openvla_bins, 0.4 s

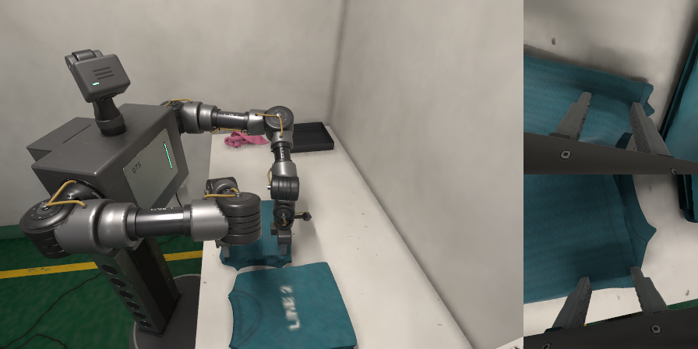R -129 270 1001, 3 77 64, 2 64 -77, 50. L 79 262 1002, 3 77 64, 2 64 -77, 49. Base. Camera 875, -3 -79 -61

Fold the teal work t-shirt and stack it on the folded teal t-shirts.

129 140 136 128 128 128 116 128 142 134 128 128 128 115 128 128 128
